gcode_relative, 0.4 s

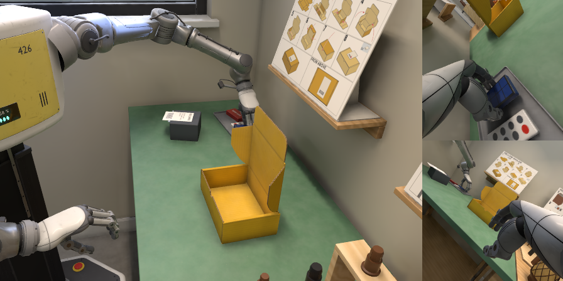R 385 -61 900, 25 47 -85, 39 75 53, 45, tips 14 20 134, 25 81 136, 6 81 135, -12 81 131. L 436 709 839, 12 6 -99, -68 73 -4, 53, tips 12 -13 134, 25 -82 135, 7 -83 135, -11 -80 131. Base. Camera 853 -452 1495, -38 77 -51, 89 46 3

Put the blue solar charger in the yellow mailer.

T1 G91 G1 X-0.3 Y-0.6 Z0.1 A0.0 B0.0 C0.0 S44.9
T2 G91 G1 X-19.3 Y4.6 Z53.7 A3.4 B-3.7 C0.0 S36.0
T2 M100 (thumb) 0.3 -8.3 -1.3
T2 M100 (index) -0.4 6.7 -1.2
T2 M100 (middle) 0.1 4.6 -0.3
T2 M100 (ring) 0.0 2.0 0.0
